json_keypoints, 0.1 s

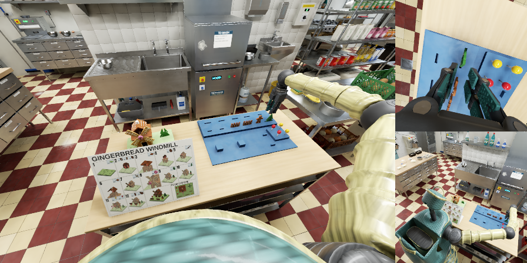R 855 -632 973, 0 0 -100, -100 -10 0, 26. Base. Head -8 45. Camera 131 -13 1565, 70 -9 -71, -14 -99 0
{"arm": {"points": [855.2, -632.1, 1093.1, 877.6, -629.5, 973.0, 831.6, -634.0, 973.2]}, "base": [0.0, 0.0, 0.000], "head": [-0.136, 0.788]}

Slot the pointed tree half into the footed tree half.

{"arm": {"points": [855.3, -639.4, 1090.1, 878.0, -637.5, 970.1, 832.0, -642.0, 970.2]}, "head": [-0.138, 0.788]}
